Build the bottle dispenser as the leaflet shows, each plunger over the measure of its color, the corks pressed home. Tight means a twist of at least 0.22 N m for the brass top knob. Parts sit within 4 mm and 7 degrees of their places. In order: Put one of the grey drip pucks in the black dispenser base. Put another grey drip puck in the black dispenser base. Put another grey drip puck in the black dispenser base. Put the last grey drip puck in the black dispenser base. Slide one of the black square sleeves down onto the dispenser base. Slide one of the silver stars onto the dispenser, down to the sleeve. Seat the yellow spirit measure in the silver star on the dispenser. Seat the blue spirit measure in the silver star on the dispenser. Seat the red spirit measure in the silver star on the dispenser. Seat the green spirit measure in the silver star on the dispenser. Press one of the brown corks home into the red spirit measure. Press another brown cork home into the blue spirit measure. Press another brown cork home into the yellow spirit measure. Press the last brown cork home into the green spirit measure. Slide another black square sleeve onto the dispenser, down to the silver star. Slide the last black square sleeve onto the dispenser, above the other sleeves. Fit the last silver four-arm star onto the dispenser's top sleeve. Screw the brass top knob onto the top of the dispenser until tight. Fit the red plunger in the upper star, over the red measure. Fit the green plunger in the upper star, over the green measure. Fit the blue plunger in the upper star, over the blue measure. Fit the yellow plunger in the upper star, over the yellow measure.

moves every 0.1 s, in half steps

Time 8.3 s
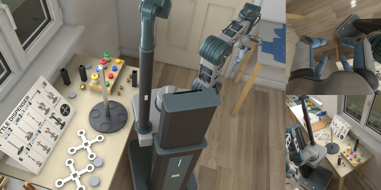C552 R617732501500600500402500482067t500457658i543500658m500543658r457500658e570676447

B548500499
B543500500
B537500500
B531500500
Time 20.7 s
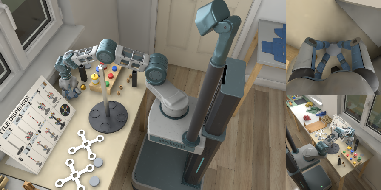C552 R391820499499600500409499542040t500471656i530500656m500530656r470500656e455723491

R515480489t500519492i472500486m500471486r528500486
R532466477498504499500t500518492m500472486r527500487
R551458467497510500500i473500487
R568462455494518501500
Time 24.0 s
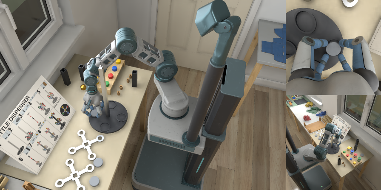C552 R431816464498599486441510580053t500464657i536500657m500536656r464500657e480698482

Rm500504501
hold
Rr498500500
Rr499500500
hold
hold
hold
Rm500501501
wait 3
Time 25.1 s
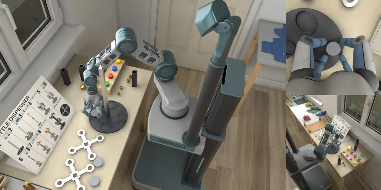C552 R431816464498599486441510580063t500459657i541500657m500541658r459500657e480698482

R500484500
R499464502
R490438502500502500500m500500499
R483420504501504498500
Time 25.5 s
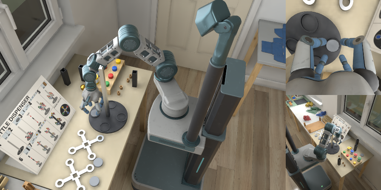C552 R431809464498599486441510580064t500459657i541500657m500542658r459500657e483695483

R466410506501508498500
R453408503503512497500
R448412491503514497500
R452416473503516497500e490496487
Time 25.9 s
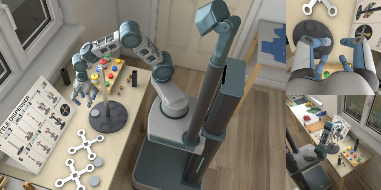C552 R421787464498599488449510586064t500459657i541500657m500541657r459500657e485689483

R468426448505518497500
R489436426505518497500
R507454404504518498500
R520468400504520498500
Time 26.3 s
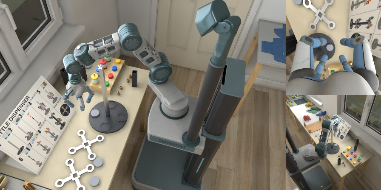C552 R419775447498600491462508592064t500459657i541500657m500542657r459500657e485687476

R530482401505520497500
R533494400504520498500
R536504400504520498500
R539510403504520498500
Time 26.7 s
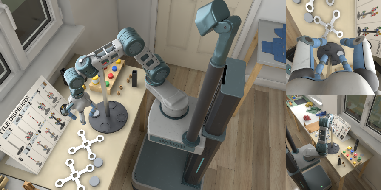C552 R427774426499600495476505597064t500459657i541500657m500542657r459500657e486685466

R542520402503518497500
R541528404503518497500
R541536409504518498500
R540544414503516500500e492520444
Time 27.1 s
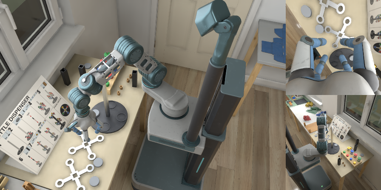C552 R435781406500600498490502599064t500459657i541500657m500542657r459500657e484686454

R538556420503514500500e490526443
R533568429503514500500e488530443
R528580438503512500500
R524588452502510501500
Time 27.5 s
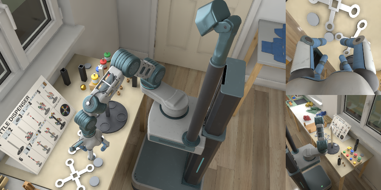C552 R442796392500600500500500600064t500459657i541500657m500542657r459500657e482693441

R517588467499506502500
R509582479
R505566491
R501546498
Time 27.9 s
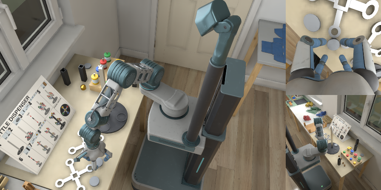C552 R444812388500600500502500600064t500459657i541500657m500542657r459500657e478701432

R500524500
R500508500500500500500
hold
hold
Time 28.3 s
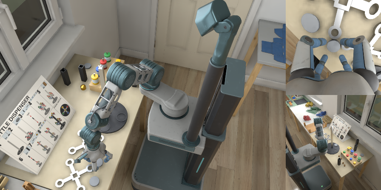C552 R444814387500600500502500600064t500459657i541500657m500542657r459500657e477702431

R499510502
R500520500t500506500i494500500m500495500r505500500
R500526500t500511500i489500500m500489500r511500500
R500524500t500508500i493500500m500492500r507500500
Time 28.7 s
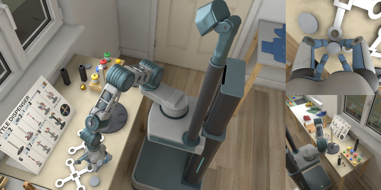C552 R444819388500600500502500600051t500466658i535500657m500536657r465500657e476704430

R500514500t500507498i489500497m500490497r511500497
Rt500502500i497500500m500497500r503500500
Rt500507497i489500496m500490496r511500496
Rt500516493i476500489m500476490r524500489
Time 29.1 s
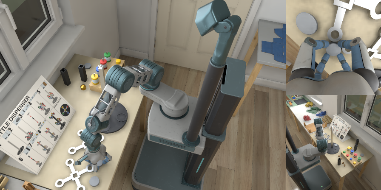C552 R444820387500600500502500600043t500470657i531500657m500532656r469500657e476705429

Rt500525487i463500479m500464480r537500479
Rt500523489i465500481m500466482r534500481
hold
Ri465500481m500465481r534500481
hold
R501496508500498500500
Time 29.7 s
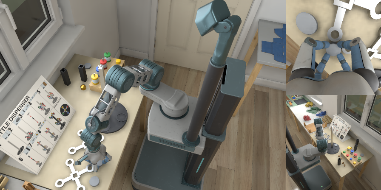C552 R444820388500600500501500600040t500471656i530500656m500530656r470500656e476705429

R502490523500494500500
R503482547500488500500
R504474571502478501500
R504472586503470503500
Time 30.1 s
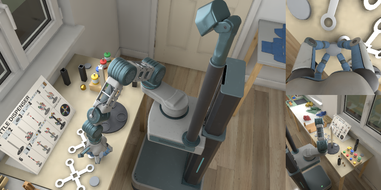C552 R445815399499600501489499599040t500471656i530500656m500530656r470500656e478700436

R505470588504466501500e527468561
R508474587504466501500e527476559
R508482587503464500500
R508490587503464500500
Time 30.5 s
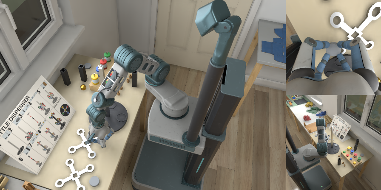C552 R446811418498600502464497593040t500471656i529500656m500530656r470500656e484694449

R509498590506466499500t500521490i466500481m500466481
R507504589506468499500
R506506580504474501500
R505508563503482500500
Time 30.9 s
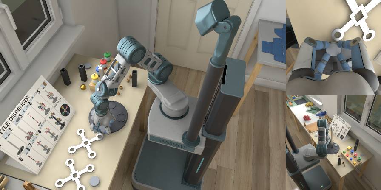C552 R448812436496600504445495583040t500471656i530500656m500530656r470500656e487691458

R503508544503488500500
R500506526
hold
R500500503500500500500
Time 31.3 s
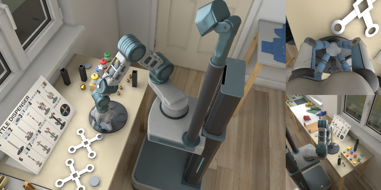C552 R448813440496600505441494581040t500471656i530500656m500530656r470500656e487691461

hold
hold
R501506498
R501514498
R501518498
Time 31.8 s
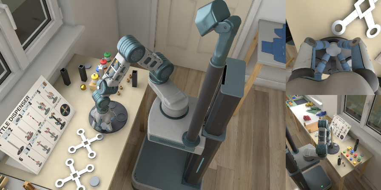C552 R448815440497600505441494581040t500471656i530500656m500530656r470500656e487691461

R500516500
R500510500
hold
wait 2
Rt500511496i481500492m500481492r518500492
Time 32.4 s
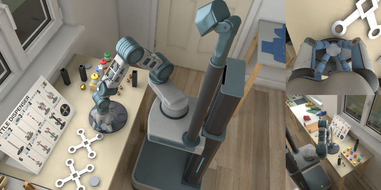C552 R448816440496600505441494581040t500471656i530500656m500530656r470500656e485692460

Rt500501500i501500500m500501500r501500500
Rt500498500i502500500m500502500r498500500
Rt500496500i504500500m500504500r496500500
Rt500492500i508500500m500507500r492500500
Rt500490500i509500500m500508500r491500500
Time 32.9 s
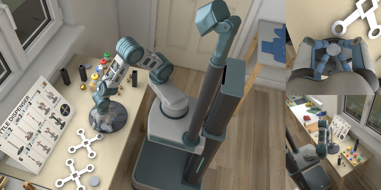C552 R448816440496600505441494581049t500467656i534500657m500535656r466500656e485692460

Rt500493501m500506501r493500501
hold
Rt500499501i501500501
hold
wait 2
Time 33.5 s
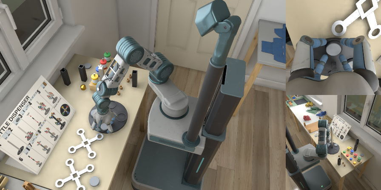C552 R448816440496600505441494581063t500459657i541500658m500541657r459500657e485692460

R500486500
R498474496
R498472477500498500500
R497474456500494500500
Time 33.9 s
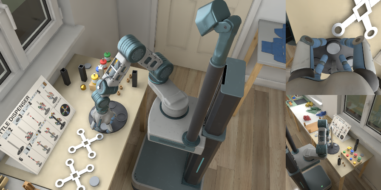C552 R448812437496600505440494580063t500459657i541500658m500541657r459500657e487690460

R495472431500490497500
R492470413500486497500
R488472405500482497500
R488474402498478499500e490512455
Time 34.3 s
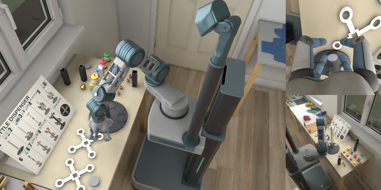C552 R446805419497600504432495573063t500459657i541500658m500541657r459500657e486690453

R484478401498476499500
R481482401497476497500
R478494401497476497500
R479504400498474499500
